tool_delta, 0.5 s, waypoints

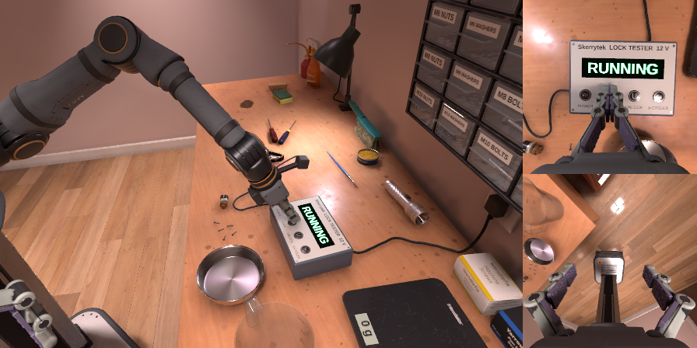R -256 286 104, 0 100 0, -62 0 -79, 106. L 37 547 570, 41 90 12, 29 0 -96, 0. Camera 1411, -4 59 81, 100 7 0

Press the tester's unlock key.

R501500500 L507500486500500501501
